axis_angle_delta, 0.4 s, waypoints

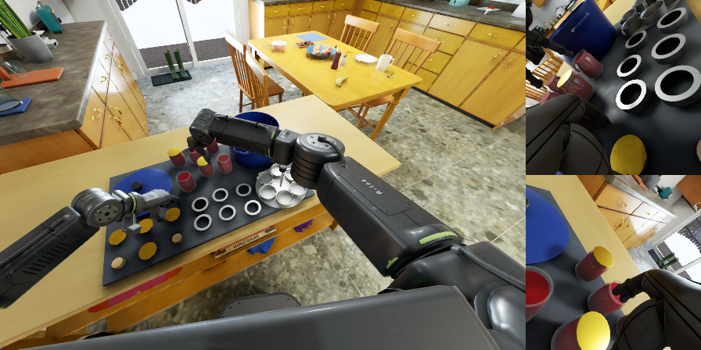R 611 158 116, 4 -3 -100, 76 64 1, 81, tips 12 -10 103, 20 89 104, 5 89 105, -8 33 55, -18 33 50. L 430 256 52, 1 -1 -100, -77 64 -2, 37, tips 13 -6 105, 13 -73 106, 5 -37 63, -8 -34 55, -18 -33 50. Base. Camera 129 -7 583, 61 -8 -79, -12 -99 0

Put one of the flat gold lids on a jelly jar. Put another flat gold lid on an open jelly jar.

right position: -4.1 -5.3 -0.8; rotation: 0.04 0.12 0.99 5.7; gripper: 6.7; thumb: 0.0 1.0 0.2; index: 0.0 -0.9 0.1; middle: 0.0 -1.0 0.0; ring: 0.0 0.0 0.0; little: 0.0 0.0 0.0
left position: 0.0 0.0 -1.8; gripper: 3.5; thumb: 0.0 -0.2 0.0; index: 0.0 0.1 -0.1; middle: 0.0 0.0 -0.1; ring: 0.0 0.0 0.0; little: 0.0 0.0 0.0
base: 0.0 0.0 0.0
